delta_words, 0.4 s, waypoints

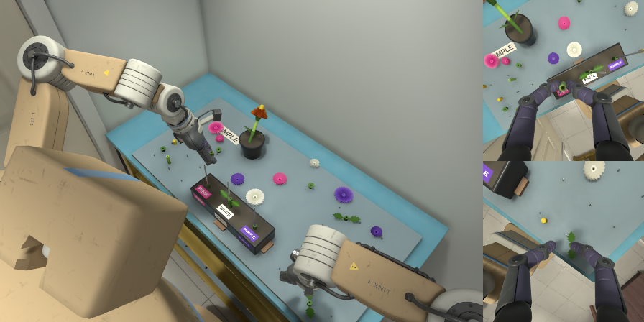R 114 817 298, 3 98 21, 99 1 -17, 22, tips 0 -20 146, 0 19 147. L -106 710 593, 32 94 11, 33 0 -95, 5, tips 0 11 146, 0 -11 147. Base. Camera 917, -3 78 63, 100 4 0

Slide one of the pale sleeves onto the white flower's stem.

R right 20 down 38 near 25 tipnear 2 cw 7 open 1i500500500 L right 41 up 15 near 65 cw 5 close 5t500495498i500505498 B500500500
